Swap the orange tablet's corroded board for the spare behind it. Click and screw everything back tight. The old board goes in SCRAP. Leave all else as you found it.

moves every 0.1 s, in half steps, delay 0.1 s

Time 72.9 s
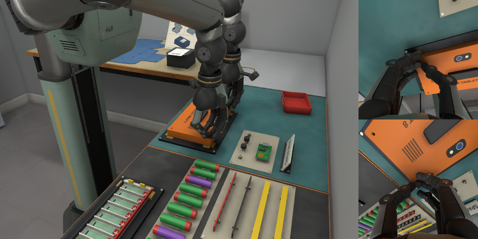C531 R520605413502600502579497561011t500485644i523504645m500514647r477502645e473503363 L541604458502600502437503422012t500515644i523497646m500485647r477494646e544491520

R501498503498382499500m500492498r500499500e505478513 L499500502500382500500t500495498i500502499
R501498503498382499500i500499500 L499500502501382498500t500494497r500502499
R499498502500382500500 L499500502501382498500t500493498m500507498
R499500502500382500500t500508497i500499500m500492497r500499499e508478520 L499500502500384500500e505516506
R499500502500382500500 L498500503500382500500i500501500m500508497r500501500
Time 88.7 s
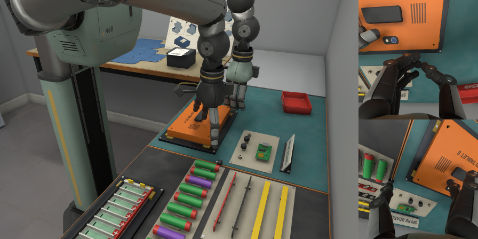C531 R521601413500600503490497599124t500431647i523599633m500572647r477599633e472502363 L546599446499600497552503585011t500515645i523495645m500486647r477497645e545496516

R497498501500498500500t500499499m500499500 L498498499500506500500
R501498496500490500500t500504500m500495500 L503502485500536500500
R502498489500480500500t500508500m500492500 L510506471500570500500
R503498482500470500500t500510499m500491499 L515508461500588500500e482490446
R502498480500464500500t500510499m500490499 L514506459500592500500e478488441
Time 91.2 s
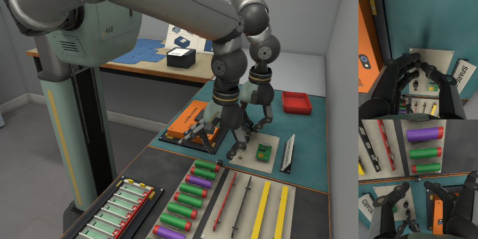C531 R525606393497600502410496543030t500473645i523601631m500520646r477603629e469500360 L554607425498600501591503458011t500515645i523495645m500486647r477497645e536499490

Rt500502500i500502498m500502500r500501499
hold
L498498503
Ri500503497m500502501r500502498
L499498504
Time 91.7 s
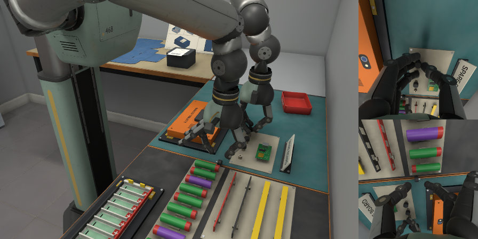C531 R525606393497600502410497543027t500476645i523600631m500521646r477601631e469500360 L554607425498600501591503458011t500515645i523495645m500486647r477497645e536499490

hold
Ri500504497
hold
Ri500502498 L497500501
L496504502
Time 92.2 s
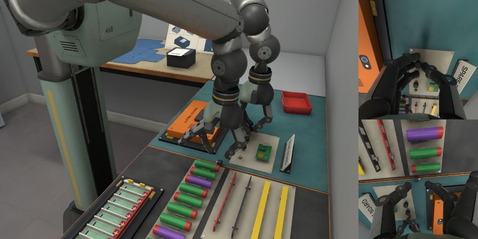C531 R525606393497600502410497543028t500476645i523602630m500522647r477601631e469500360 L554607425498600501591502458011t500515645i523495645m500486647r477497645e536499490

L496506502501500498500
L499504502
L499504502
L499504502
L499504502
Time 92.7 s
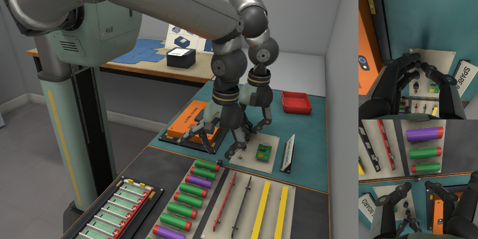C531 R525606393497600502410497543028t500476645i523603629m500522647r477601631e469500360 L554609425498600501591502458011t500515645i523495645m500486647r477497645e536500489

L499504504
hold
hold
hold
L499500502t500497499m500506498
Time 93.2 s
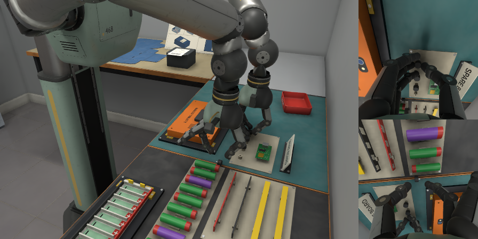C531 R525606393497600502410497543028t500476645i523603629m500522647r477601631e469500360 L554610425498600501591502458011t500515645i523495645m500486647r477497645e536501489

Lt500499500m500501500
Lt500501500i500499500m500499500r500499500
Lt500501500
Lt500501500i500498500m500499500r500498500
Lt500502500i500498500m500499500r500498500
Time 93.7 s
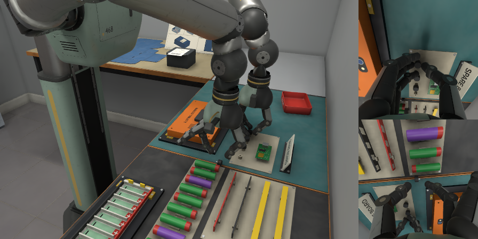C531 R525606393497600502410497543028t500476645i523603629m500522647r477601631e469500360 L554610425498600501591502458014t500516645i523495645m500484647r477496645e536501489

Lt500506499i500494500m500495499r500494500
Lt500508500i500488501m500494499r500487501
Lt500506500i500488502m500496500r500487502
Lt500502500m500499500r500490501
Li500495501r500495501
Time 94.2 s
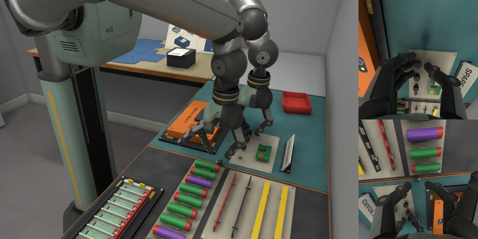C531 R525606393497600502410497543028t500476645i523603629m500522647r477601631e469500360 L554610425498600501591502458026t500522645i523485645m500479647r477485646e536501489

hold
R498504503 L498484503
R499512504 L498462506r500499500
R501516503 L495446528
R501518503498498499500e510504507 L488442560
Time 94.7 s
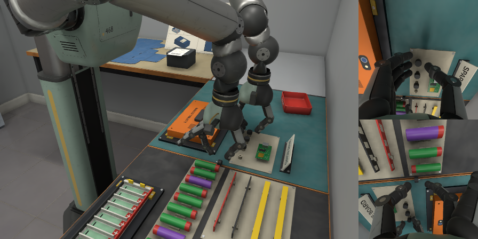C531 R525608393497600502410496543028t500476645i523603629m500522647r477601631e469501360 L554607426498600501591502458026t500523645i523480646m500479647r477480647e536498490

R499516504e510506507 L483450588
R501516506 L482464604
R501514503 L481476608
R499512502 L479480607500500500500e509472596
R497508501 L479480607e504476600
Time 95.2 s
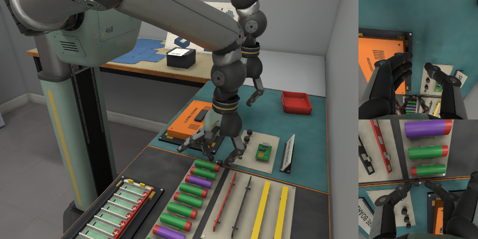C531 R526613393497600501409497542028t500476645i523603629m500522647r477601631e471503361 L550595449499600501591501458026t500523645i523480646m500479647r477480647e541487514

R497504501 L479480607500498500500e507498609
Rt500503500m500497500r500502498 L479482607e503508609
Rt500505500m500495500 L481482608e493504609
Rm500495500 L480482606e489516611
Rt500505500m500495500 L481482601501500498500e483522610
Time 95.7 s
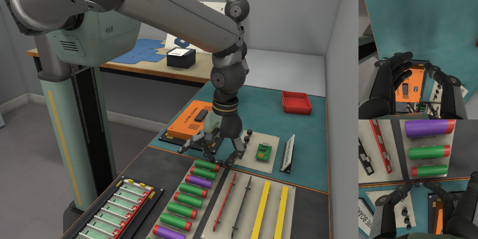C531 R526613393498600501409498542024t500477645i523603629m500519647r477600631e471504361 L545590479500600500591500458026t500523645i523480646m500479647r477480647e541484545

Rt500505500m500495500 L485484589e475514592
Rt500505500m500495500 L488486567e476508566
Rt500505500m500495500 L490490539e485504539
Rt500505500m500495500 L494496515
Rt500501500m500498500
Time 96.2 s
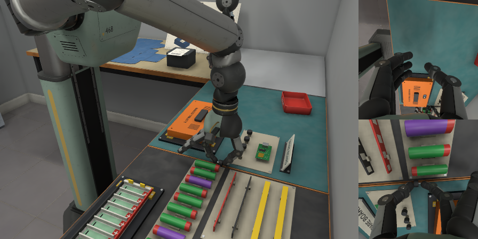C531 R526613393498600501409498542013t500482645i523603629m500513647r477600631e471504361 L542586500500600500591499458026t500523645i523480646m500479647r477480647e535488568

Rt500504498i500498502m500494497r500501499
Rt500507497i500494505m500489494r500498501 L498498499500500500500
Rm500488495r500495504
Rt500507498i500494505m500490496r500494505
Ri500494505r500495503
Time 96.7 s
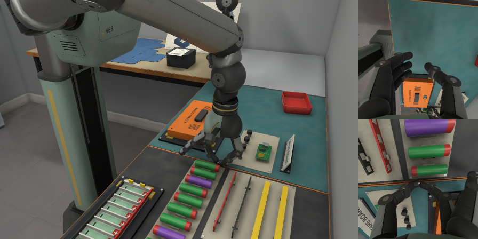C531 R526614393498600501409498542007t500484644i523598633m500509645r477595635e471504361 L541587500500600500591500458026t500523645i523480646m500479647r477480647e535488568

Ri500494505m500492497r500497502
Ri500493505r500497502 L498496496
Rr500495503
L498498496
Ri500498501
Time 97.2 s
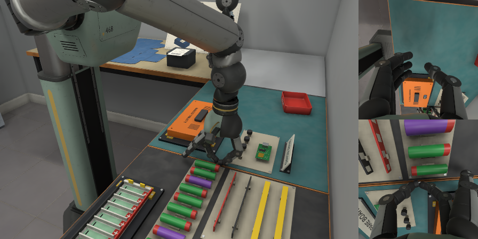C531 R526614394498600501409497542007t500485644i523590640m500509645r477589640e472504361 L541586500500600500591500458026t500523645i523480646m500479647r477480647e535488568

Ri500498501r500497502
Ri500497501r500497502
R495500497i500497502
R495496497i500496502r500499500
R497492498
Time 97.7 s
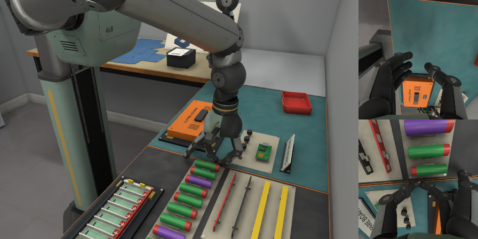C531 R526613393497600501409497542007t500485644i523585642m500509646r477583643e471504361 L541586500500600500591500458026t500523645i523480646m500479647r477480647e535488568

R497490498 L497498501
R497488501t500503499i500498501m500495498r500498501
R497490501t500501499i500500499m500498499r500499500
R497494501i500503498r500503498
Ri500506497m500497499r500506497
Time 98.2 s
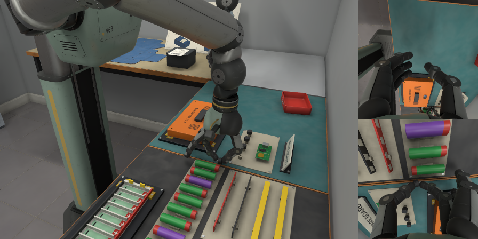C531 R526611393497600501409497542008t500484644i523581643m500510646r477582643e471502361 L541586500500600500591500458026t500523645i523480646m500479647r477480647e535488568

Rt500502500i500506497r500506497
hold
R499494502i500503498r500502498
R499478502
R496462502
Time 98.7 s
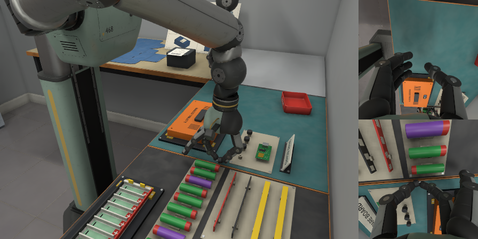C531 R526610393497600501409497542008t500484645i523589640m500510646r477588640e471502361 L541586500500600500591500458026t500523645i523480646m500479647r477480647e535488568

R494456513500512500500
R490462525500526500500
R488474531500548500500
R488486535502568501500t500503499m500495499r500501500e503504499
R487494537502578501500e506508502
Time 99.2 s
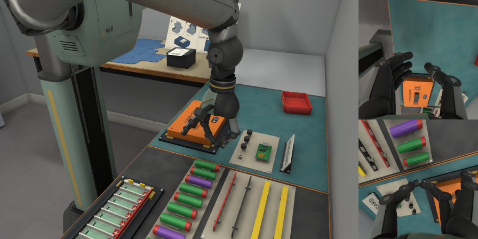C531 R524601399498600502424497565008t500484645i523590639m500510646r477589639e469499361 L541586500500600500591500458026t500523645i523480646m500479647r477480647e535488568

R485498536500578500500t500504499i500499501m500494498r500499501
R484498537500578500500i500497502m500493497r500496502
R487498537503578499500t500505498i500495503m500492497r500495503
R487498537503578499500t500506498m500491496r500494503
R487500537502578501500i500495503m500490496r500493504e511510505
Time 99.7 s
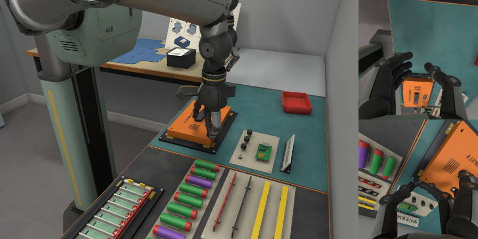C531 R521601409500600503488497599007t500485645i523586641m500509646r477586641e470502360 L541586500500600500591500458026t500523645i523480646m500479647r477480647e535488568

R487498537502580501500i500495502r500494503e513492514
R485498539502578501500t500507498i500496502m500490496r500495502e513488516
R485500539500578500500i500496502e517500517
R485502536500576500500e516510511
R487508530503568499500e515516510
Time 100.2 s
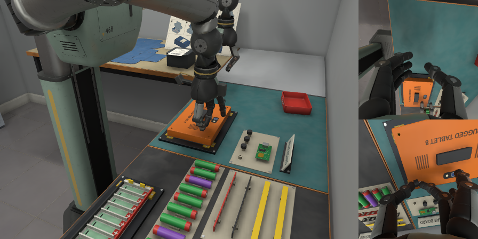C531 R518601420502600502559497581006t500485645i523580644m500509646r477578645e473502364 L541586500500600500591500458026t500523645i523480646m500479647r477480647e535488568

R490514522503556499500
R495510511500530500500
R498502503500510500500
Rt500506498i500499500m500491497r500499501
Rt500503499i500501499m500495498r500502500
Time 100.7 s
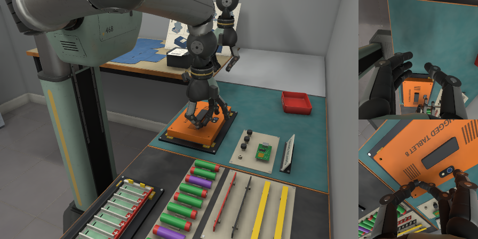C531 R517603424503600502582496557006t500485645i523579645m500509646r477578645e476505365 L542586500500600500591500458026t500523645i523480646m500479647r477480647e535488568

Ri500505497m500496498r500506497
Ri500508496r500508496
R497500501i500508496m500495498r500508496
R497500498i500506497r500506497
R497500498
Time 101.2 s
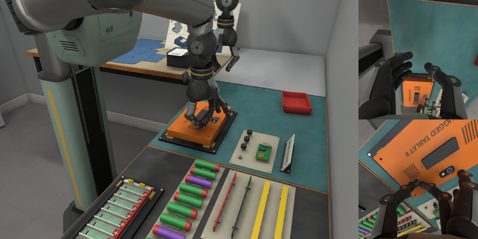C531 R516603424503600502582496557007t500485645i523586641m500510647r477587641e476505365 L541586500500600500591500458026t500523645i523480646m500479647r477480647e535488568

hold
Ri500502499r500501499
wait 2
R497500501
R497502501
R498502499
R498502499
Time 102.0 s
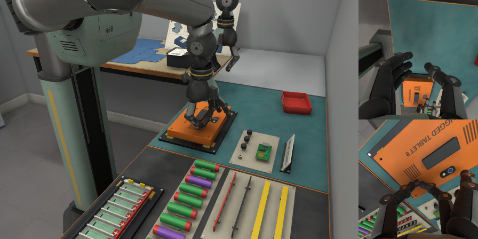C531 R516604423503600502582496557007t500485645i523590639m500510647r477589639e476506365 L541586500500600500591500458026t500523645i523480646m500479647r477480647e535488568

R498502499
R497502501
R497498501
hold
hold
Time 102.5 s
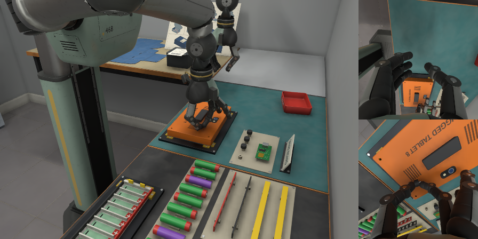C531 R516604423503600502582496557007t500485645i523590639m500510647r477589639e476506365 L541586500500600500591500458026t500523645i523480646m500479647r477480647e535488568

hold
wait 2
Rt500502499
Rt500501499m500498499
Rt500501500m500501500
Rt500499500
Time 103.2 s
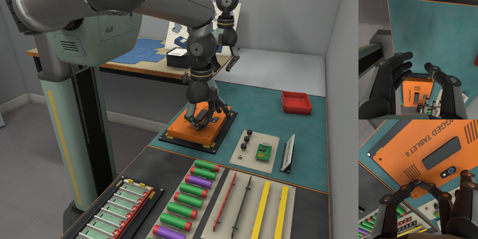C531 R516604423503600502582496557008t500485645i523590639m500511647r477589639e476506365 L541586500500600500591500458026t500523645i523480646m500479647r477480647e535488568

Rm500501500
Rt500498500m500501500
Rt500498500m500502500
Rt500495500i500502499m500506500r500502499
Rt500492500i500507495m500509500r500507495
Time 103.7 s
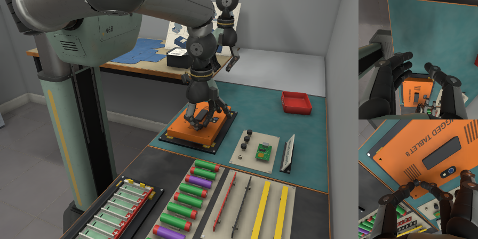C531 R516604423503600502582496557013t500483645i523590639m500513647r477589639e476506365 L541586500500600500591500458026t500523645i523480646m500479647r477480647e535488568

Rt500494500i500509493m500508500r500509493
Rt500497500r500509493
Ri500506495r500507495
hold
Ri500503498r500502498
hold
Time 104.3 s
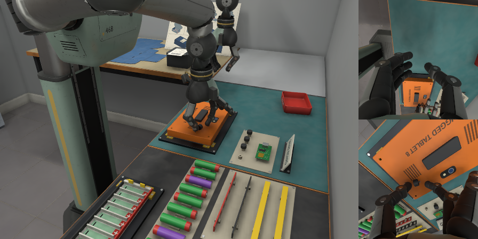C531 R516604423503600502582496557027t500477645i523602630m500522647r477602630e476506365 L541586500500600500591500458026t500523645i523480646m500479647r477480647e535488568

hold
R498486499503506502500
R498476499508512506500i500502498
R499480497519524511500
R499490494529536515500
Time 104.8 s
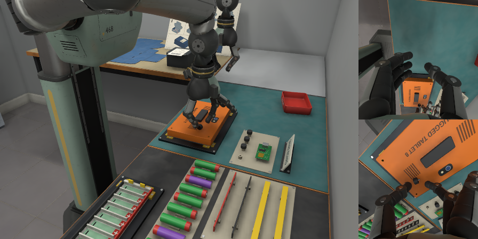C531 R516601424500600507586496551027t500477645i523601631m500522647r477602629e475505364 L541586500500600500591500458026t500523645i523480646m500479647r477480647e535488568

R497496493533542516500
R495496494534544514500
R495496494536544511500
R495496494537542506500
R492498494537542503500e423542454
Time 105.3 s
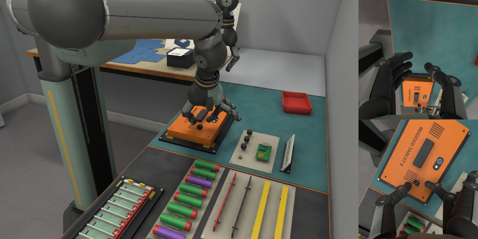C531 R516600423498592539599498512027t500477645i523601631m500522647r477602629e462515352 L541586500500600500591500458026t500523645i523480646m500479647r477480647e535488568

R491500496536542501500e416544459
R491502496537542496500e407546462
R491502496536544493500
R491504496536542491500
R492506497535542488500
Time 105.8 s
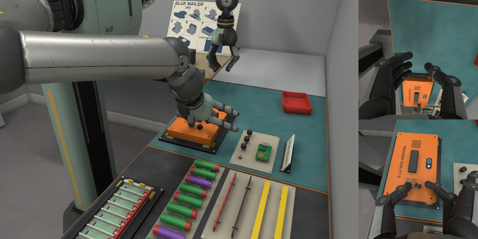C531 R514600422521573565596498471027t500477645i523601631m500522647r477602629e437527341 L541586499500600500591500458026t500523645i523480646m500479647r477480647e535488568

R493506500535542485500
R493508500533542484500
R493510500529538483500
R494510501521530483500
R496506502512518489500
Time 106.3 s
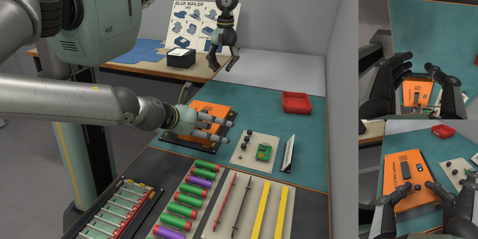C531 R514602422555548568578500437027t500477645i523601631m500522647r477602629e413537339 L541586499500600500591500458026t500523645i523480646m500479647r477480647e535488568

R499502502
hold
hold
hold
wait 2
R501498503
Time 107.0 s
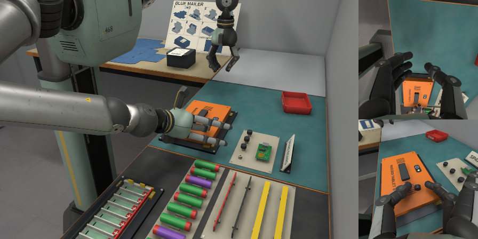C531 R514603422560544567574500433027t500477645i523601631m500522647r477602629e410539339 L541586499500600500591500458026t500523645i523480646m500479647r477480647e535488568

hold
R499498502
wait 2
R498504503500498500500
R498510503502496501500
R498512503502496501500
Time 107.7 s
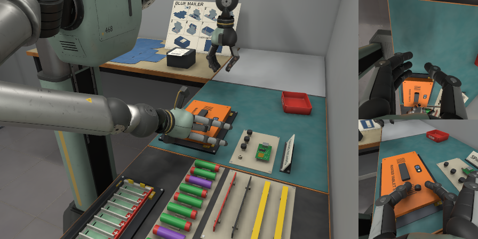C531 R514604423559544568575500434027t500477645i523601631m500522647r477602629e410539339 L541586499500600500591500458026t500523645i523480646m500479647r477480647e535488568

R498512503500496500500
R496508502
R496506502
hold
hold
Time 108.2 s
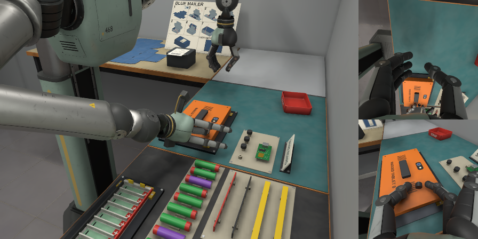C531 R513606423558544569577500436027t500477645i523601631m500522647r477602629e411541340 L541586499500600500591500458026t500523645i523480646m500479647r477480647e535488568

Rt500502500i500502498m500498500
Rt500505500m500494500
Rt500505500
Rt500505500m500494500
Rt500505500m500494500
Rt500505500m500494500
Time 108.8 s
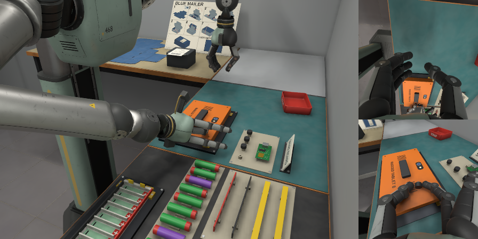C531 R513606423558544569577500436016t500482645i523600631m500515647r477602629e411541340 L541586499500600500591500458026t500523645i523480646m500479647r477480647e535488568

Rt500505500m500494500
Rt500503499i500502498m500495498r500499501
Rt500505497i500499500m500490495r500497503
Rt500508496i500496503m500486493r500494505
Ri500494505r500494505
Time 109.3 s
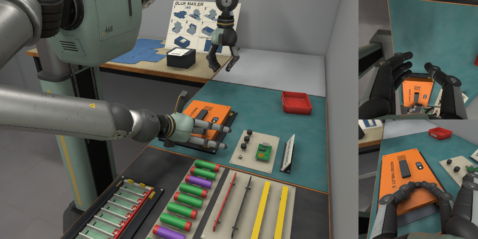C531 R513606423558544569577500436011t500484645i523598634m500512647r477601631e411541340 L541586499500600500591500458026t500523645i523480646m500479647r477480647e535488568

R499492502t500509497i500495503r500494505
R499486502i500497502r500494505
R500484500i500497502r500493505
R500486500i500494504r500493504
Ri500495503r500494504
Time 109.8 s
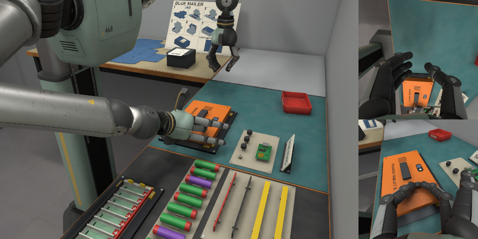C531 R514604423558544569577500436010t500484645i523590639m500512647r477591639e411540339 L541586499500600500591500458026t500523645i523480646m500479647r477480647e535488568

R497496501r500494504
Ri500498501r500494504
R499498502i500498501r500497501
R502496501497498498500
R509492494481482489500i500497501r500500499
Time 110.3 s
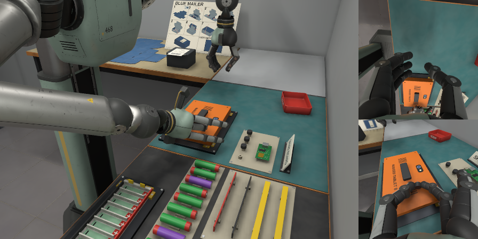C531 R513603423558544569577500436010t500484645i523584642m500512647r477583643e411540339 L541586499500600500591500458026t500523645i523480646m500479647r477480647e535488568

R516488487464464482500r500497502e539480496
R520490482456456479500i500497501r500495502e549472495
R523494482456456479500i500496502e557472498
R524496480454456478500
R523496482453456477500
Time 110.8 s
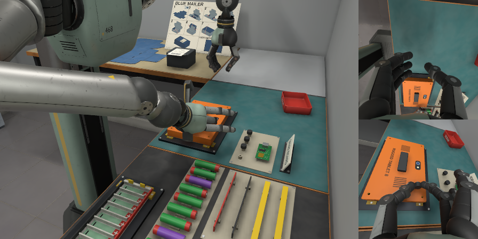C531 R518602418543559568590468471010t500484645i523580644m500512647r477578645e420534339 L541586499500600500591500458026t500523645i523480646m500479647r477480647e535488568

R521496483454456478500
R521496483454456478500
R523496482455458476500
R521496483455458476500
R521496483454456478500
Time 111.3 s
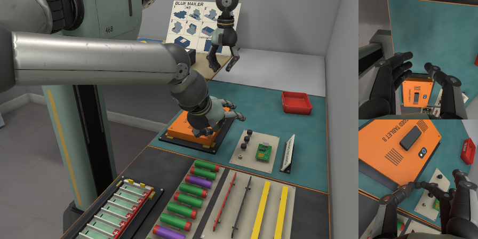C531 R525602412532578554581448528010t500484645i523578645m500512647r477578645e435527340 L541586499500600500591500458026t500523645i523480646m500479647r477480647e535488568

R521496483454456478500e552460516
R521498483454458478500
R521498483454458478500
R519500484454456478500
R519500484455456476500
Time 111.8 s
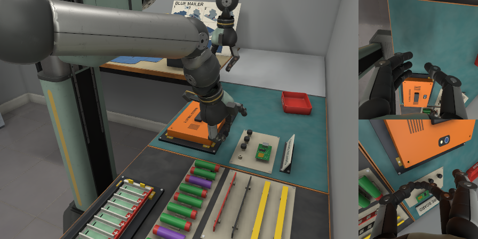C531 R531602407532590530548458577010t500484645i523578645m500512647r477578645e448518344 L541586500500600500591500458026t500523645i523480646m500479647r477480647e535488568

R519502484455456476500
R520504482455458476500e527478517
R522508479460462480500e521486512
R522512479470470484500
R517522483482484490500
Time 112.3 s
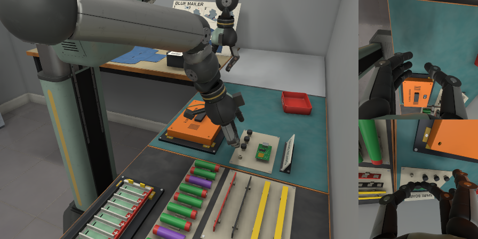C531 R538603401542590508506488599010t500484645i523578645m500512647r477578645e454512348 L541586500500600500591500458026t500523645i523480646m500479647r477480647e535488568

R509528487
R505522493
R500512500
hold
R497500501
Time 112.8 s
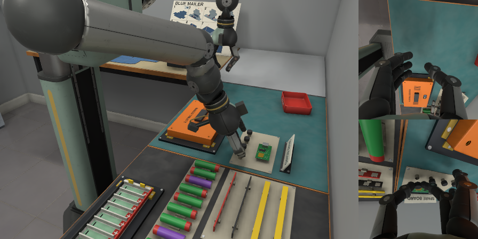C531 R540609399544589506501493600010t500484645i523578645m500512647r477578645e456516348 L541586499500600500591500458026t500523645i523480646m500479647r477480647e535488568

hold
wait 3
R497500501
R499506502
R499510502
R500508500
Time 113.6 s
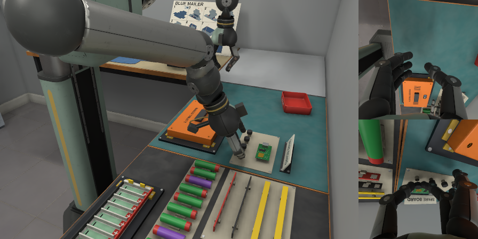C531 R540610399544589506501493600010t500484645i523578645m500512647r477578645e456516348 L541586500500600500591500458026t500523645i523480646m500479647r477480647e535488568

R498504499
R497502501
R497504501
R498506499
R498498499
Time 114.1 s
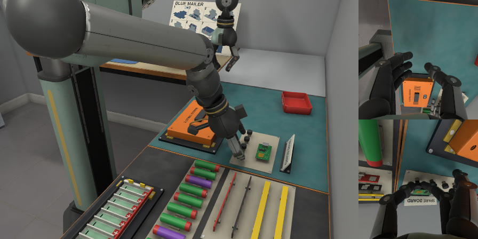C531 R540611399545589506501493600010t500484645i523578645m500512646r477578645e456517348 L541586500500600500591500458026t500523645i523480646m500479647r477480647e535488568

hold
hold
hold
hold
hold
